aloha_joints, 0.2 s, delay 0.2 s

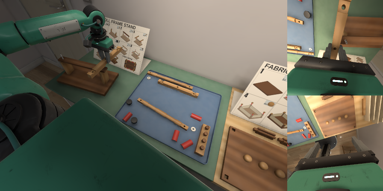R joints 115 65 -92 118 -70 103 -125, 461 -319 388, 0 0 -100, 0 -100 0, 110. L joints 104 90 -105 109 -90 89 28, 451 548 214, 0 0 -100, -15 99 0, 23. Torso joints 669. Base. Head 37 53. Camera 113 46 652, 48 36 -80, 60 -80 0
[1.812, 1.563, -1.826, 1.899, -1.574, 1.558, 0.489, 0.21, 2.014, 1.137, -1.612, 2.068, -1.230, 1.795, -2.176, 1.00, 0.669, 0.000, 0.000, 0.000, 0.639, 0.921]

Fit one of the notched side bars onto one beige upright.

[1.774, 1.605, -1.836, 1.884, -1.598, 1.522, 0.578, 0.00, 2.014, 1.137, -1.612, 2.067, -1.230, 1.795, -2.176, 1.00, 0.669, 0.000, 0.000, 0.000, 0.636, 0.921]
